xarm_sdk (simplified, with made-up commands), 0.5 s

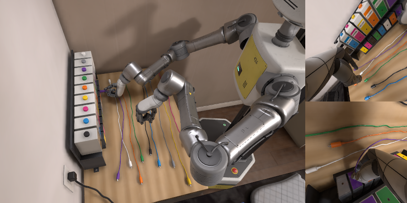R 827 -70 58, 92 -18 -36, -17 63 -76, 0, tips 17 42 135, 17 59 136, 7 48 68, -11 47 60. L 578 215 197, -7 25 -96, -97 -26 0, 11, tips 15 -31 134, 17 -70 136, 7 -47 81, -11 -43 71. Base. Camera 568 691 966, -2 -61 -79, -100 -3 4
right.set_servo_cartesian([827.2, -69.9, 57.6, -115.3, 33.2, -115.8])
right.set_gripper_position(0)
right.move_thumb(17.2, 42.5, 134.8)
right.move_index(17.4, 58.6, 136.5)
right.move_middle(6.6, 47.8, 68.4)
right.move_ring(-10.8, 46.6, 60.4)
left.set_servo_cartesian([578.4, 214.8, 197.4, 180.0, 15.3, -75.0])
left.set_gripper_position(92)
left.move_thumb(15.3, -31.1, 134.2)
left.move_index(16.7, -69.7, 135.5)
left.move_middle(7.0, -47.2, 80.5)
left.move_ring(-10.7, -43.1, 71.1)
base.move(0.0, 0.0, 0.0)

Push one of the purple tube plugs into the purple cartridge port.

right.set_servo_cartesian([835.5, -68.9, 59.0, -114.9, 33.4, -115.5])
right.move_thumb(19.0, 55.9, 130.4)
right.move_index(19.7, 44.3, 131.3)
right.move_middle(6.6, 47.9, 68.3)
right.move_ring(-10.7, 46.8, 60.4)
left.set_servo_cartesian([579.2, 215.1, 196.7, 179.9, 15.2, -75.0])
left.set_gripper_position(93)
left.move_thumb(15.2, -31.0, 134.2)
left.move_index(16.6, -70.5, 135.6)
left.move_middle(6.9, -46.5, 80.1)
left.move_ring(-11.0, -43.3, 71.1)
base.move(0.2, 0.0, 0.0)
